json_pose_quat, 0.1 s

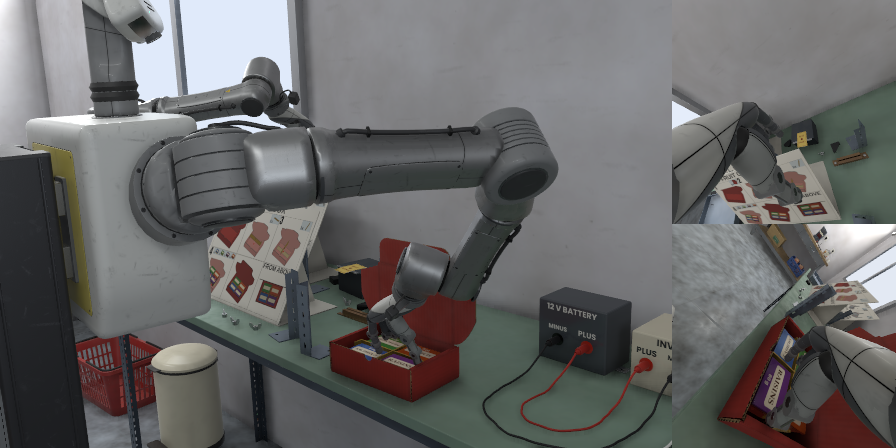R 543 -1 67, 26 2 -96, -10 100 -1, 57, tips 10 1 134, 17 101 136, 7 48 68, -11 47 60. L 618 422 393, 0 0 -100, -94 -34 0, 57, tips 10 -1 134, 16 -101 136, 7 -47 80, -11 -43 71. Base. Camera -265 -996 613, 55 81 -22, 82 -57 -5
{"right": {"position": [0.543, -0.001, 0.067], "rotation": [0.133, -0.048, 0.990, 0.003], "gripper": 0.057, "thumb": [0.010, 0.001, 0.134], "index": [0.017, 0.101, 0.136], "middle": [0.007, 0.048, 0.068], "ring": [-0.011, 0.047, 0.060]}, "left": {"position": [0.618, 0.422, 0.393], "rotation": [0.002, 0.819, -0.573, -0.001], "gripper": 0.057, "thumb": [0.010, -0.001, 0.134], "index": [0.016, -0.101, 0.136], "middle": [0.007, -0.047, 0.080], "ring": [-0.011, -0.043, 0.071]}, "base": [0.000, 0.000, 0.000]}

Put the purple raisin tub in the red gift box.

{"right": {"position": [0.544, -0.001, 0.073], "gripper": 0.060, "thumb": [0.010, -0.002, 0.133], "index": [0.017, 0.101, 0.135]}, "left": {"rotation": [0.003, 0.819, -0.573, -0.001], "thumb": [0.011, -0.001, 0.134], "ring": [-0.011, -0.044, 0.070]}}
